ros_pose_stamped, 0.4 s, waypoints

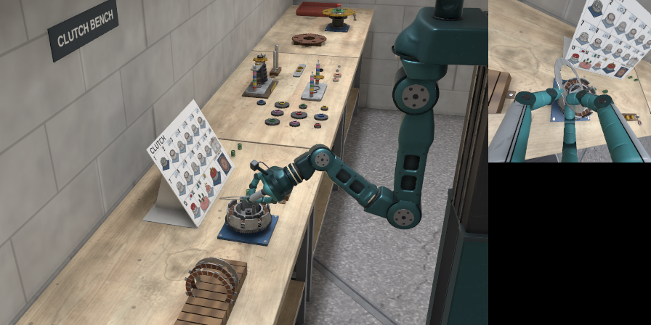R 488 -51 1035, 68 -39 -62, -47 -88 4, 12, tips 0 -20 153, 2 1 146, -18 10 153. Base. Camera 304 1362 1905, 13 -87 -47, -99 -13 -2
pose: {position: {x: 0.4876, y: -0.0514, z: 1.0352}, orientation: {x: 0.876, y: -0.211, z: 0.416, w: 0.122}}
gripper: {position: 0.0125}
thumb: {thumb_x: 0.0000, thumb_y: -0.0202, thumb_z: 0.1526}
index: {index_x: 0.0023, index_y: 0.0013, index_z: 0.1459}
middle: {middle_x: -0.0180, middle_y: 0.0104, middle_z: 0.1525}
base: {forward: 0.0000, left: 0.0000, turn_left: 0.000}

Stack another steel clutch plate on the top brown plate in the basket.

pose: {position: {x: 0.4775, y: -0.1042, z: 1.0163}, orientation: {x: 0.857, y: -0.115, z: 0.438, w: 0.246}}
gripper: {position: 0.0155}
thumb: {thumb_x: 0.0000, thumb_y: -0.0185, thumb_z: 0.1519}
index: {index_x: -0.0086, index_y: -0.0055, index_z: 0.1372}
middle: {middle_x: -0.0168, middle_y: 0.0096, middle_z: 0.1526}
